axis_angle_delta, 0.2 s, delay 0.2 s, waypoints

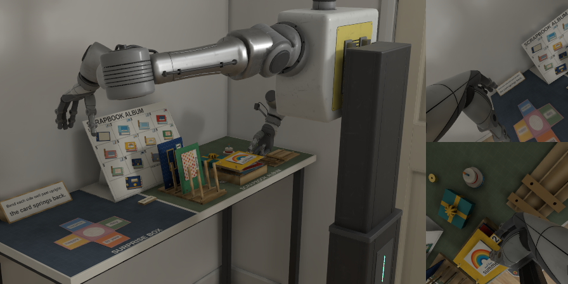R 537 -377 74, 2 94 -33, 13 -33 -94, 14, tips 16 35 134, 26 67 135, 6 65 134, -11 45 68. L 574 419 339, 0 0 -100, -100 0 0, 104, tips 9 10 133, 25 -112 135, 6 -113 135, -11 -113 131. Base. Camera -681 1415 766, 59 -75 -29, -79 -62 0

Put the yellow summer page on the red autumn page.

right position: 0.0 -0.7 -0.1; rotation: 1.00 -0.04 -0.02 0.9; gripper: 1.6; thumb: 0.0 0.0 0.0; index: 0.0 0.0 0.0; middle: 0.0 0.5 0.2; ring: 0.0 -0.1 0.3
left position: 0.0 0.0 0.0; rotation: -0.55 0.66 0.51 0.3
base: 0.0 0.0 0.0
